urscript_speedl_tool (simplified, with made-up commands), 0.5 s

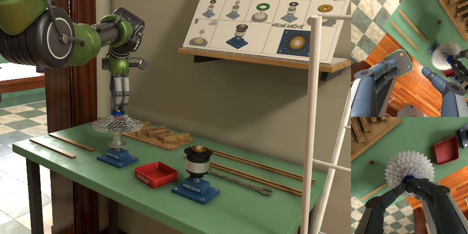R -157 263 1005, 0 100 -2, 44 -2 -90, 10, tips 0 -15 145, 12 11 146, -12 14 147. L -344 150 1004, 0 100 0, 100 0 5, 50, tips 0 34 145, 12 -33 147, -12 -33 146. Base. Camera 435, 1 28 96, 100 -5 0

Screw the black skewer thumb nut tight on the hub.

right: speedl(in_tool([0.000, 0.000, 0.001, 0.00, 0.00, 0.07]), a=5)
right: rq_move(224)
right: set_thumb([0.000, -0.029, 0.010])
right: set_index([0.000, 0.023, 0.008])
right: set_middle([0.000, 0.030, 0.010])
left: speedl(in_tool([-0.001, 0.000, 0.000, 0.00, 0.00, 0.00]), a=5)
left: rq_move(152)
left: set_thumb([0.000, 0.000, 0.000])
left: set_index([0.000, 0.000, 0.000])
left: set_middle([0.000, 0.000, 0.000])
set_base([0.000, 0.000, 0.000])
